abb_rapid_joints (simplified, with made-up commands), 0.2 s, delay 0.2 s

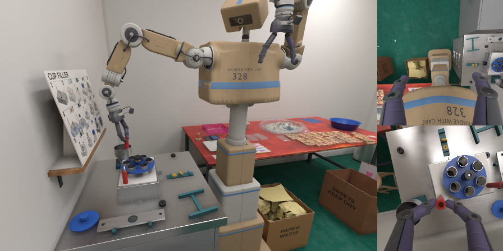R joints -2 113 -91 91 8 37 108, 39 -632 1075, 7 25 -96, 97 -26 0, 15, tips 0 -15 146, 0 17 146. L joints 160 -13 -118 81 -44 73 -71, 283 -16 1440, 0 0 -100, 0 -100 0, 126, tips 0 75 146, 0 -74 147. Torso joints 740. Base. Camera 941 -549 1409, -92 24 -30, 25 97 0
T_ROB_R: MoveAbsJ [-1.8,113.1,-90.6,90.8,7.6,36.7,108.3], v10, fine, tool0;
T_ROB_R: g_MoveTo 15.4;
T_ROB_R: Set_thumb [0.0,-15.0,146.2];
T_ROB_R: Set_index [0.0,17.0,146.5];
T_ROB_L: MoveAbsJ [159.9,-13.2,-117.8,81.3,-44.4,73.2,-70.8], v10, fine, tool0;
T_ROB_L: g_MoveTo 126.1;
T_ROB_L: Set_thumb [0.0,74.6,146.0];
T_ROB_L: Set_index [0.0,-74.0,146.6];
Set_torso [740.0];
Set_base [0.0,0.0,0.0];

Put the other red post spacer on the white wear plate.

T_ROB_R: MoveAbsJ [-1.3,105.3,-90.8,85.4,7.3,33.9,107.9], v200, fine, tool0;
T_ROB_R: g_MoveTo 0.9;
T_ROB_R: Set_thumb [0.0,-8.4,143.8];
T_ROB_R: Set_index [0.0,7.1,143.4];
